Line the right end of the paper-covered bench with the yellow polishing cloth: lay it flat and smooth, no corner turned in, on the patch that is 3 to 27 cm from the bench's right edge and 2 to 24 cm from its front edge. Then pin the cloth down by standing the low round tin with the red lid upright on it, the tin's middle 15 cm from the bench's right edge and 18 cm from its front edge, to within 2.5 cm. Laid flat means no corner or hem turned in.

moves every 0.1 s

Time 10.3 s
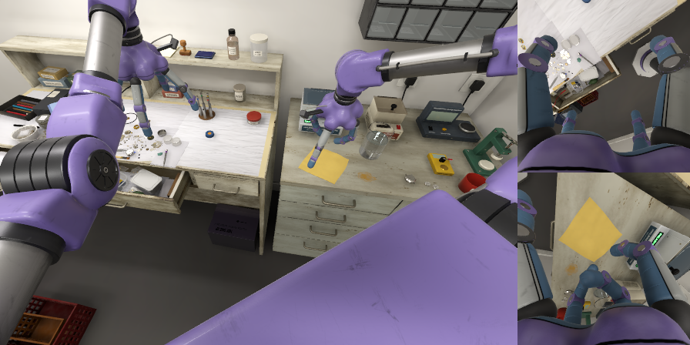C551 R564634396505597523554478581092t500362664i530500679m500474614r470500679 L428604393500600500600500503195t500610679i610500679m500390679r390500679

R487497503502499509500
R483517507502499514500
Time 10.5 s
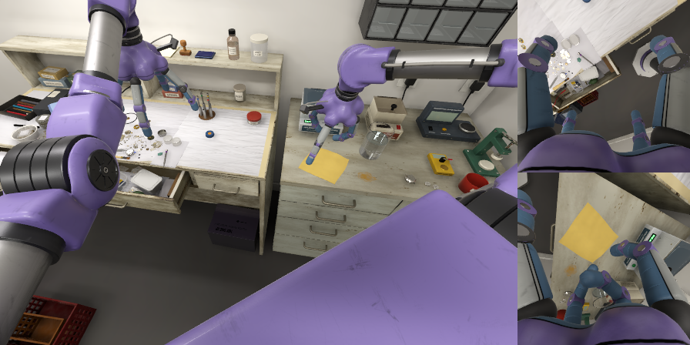C551 R561633396499597524555480581092t500362664i530500679m500474614r470500679 L428604393500600500600500503195t500610679i610500679m500390679r390500679

R480529510501499517500
R480534511502499518500
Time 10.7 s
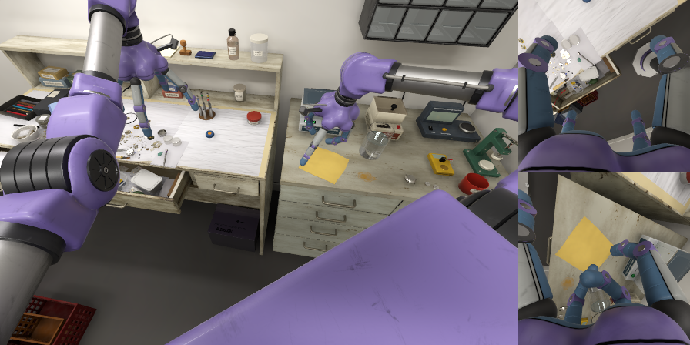C551 R558637398490596525556485581092t500362664i530500679m500474614r470500679 L428604393500600500600500503195t500610679i610500679m500390679r390500679

R481533512503500518500
R483530510504500517500
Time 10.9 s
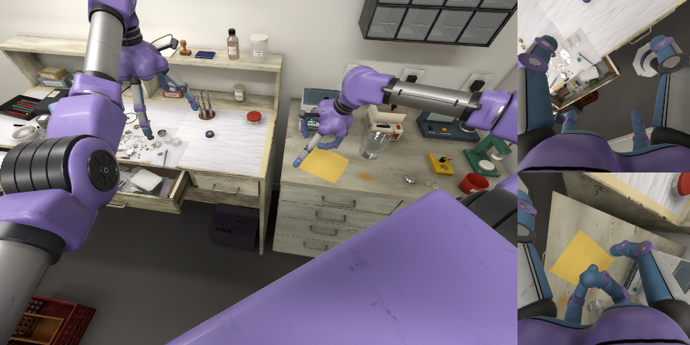C551 R552646401474593527558493581092t500362664i530500679m500474614r470500679 L428604393500600500600500503195t500610679i610500679m500390679r390500679

R484527509505500517500
R484524507504501514500
